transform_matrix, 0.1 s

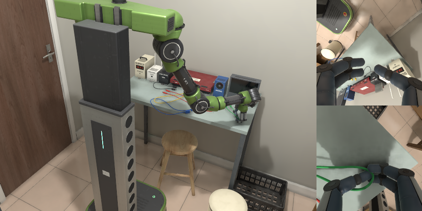R 486 -553 8, -4 4 -100, -71 -70 0, 0, tips 0 -3 128, 12 5 130, -12 2 130. L 441 340 240, 19 -24 -95, 78 62 0, 18, tips 0 18 129, 12 -17 130, -12 -17 130. Base. Camera -1013 -712 1003, 76 37 -53, 45 -89 2
right matrix: 0.701 -0.712 -0.037 0.486 -0.711 -0.702 0.042 -0.553 -0.056 -0.003 -0.998 0.008; gripper: 0.000; thumb: 0.000 -0.003 0.128; index: 0.012 0.005 0.130; middle: -0.012 0.002 0.130
left matrix: -0.593 0.781 0.193 0.441 0.743 0.624 -0.241 0.340 -0.309 0.000 -0.951 0.240; gripper: 0.018; thumb: 0.000 0.018 0.129; index: 0.012 -0.017 0.130; middle: -0.012 -0.017 0.130
base: 0.000 0.000 0.000

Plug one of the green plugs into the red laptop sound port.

right matrix: 0.701 -0.712 -0.036 0.484 -0.711 -0.702 0.037 -0.555 -0.051 0.000 -0.999 0.000; thumb: 0.000 -0.011 0.128; index: 0.012 0.011 0.130; middle: -0.012 0.010 0.130
left matrix: -0.593 0.781 0.193 0.441 0.743 0.624 -0.241 0.340 -0.309 0.001 -0.951 0.240; index: 0.012 -0.017 0.131; middle: -0.012 -0.017 0.131
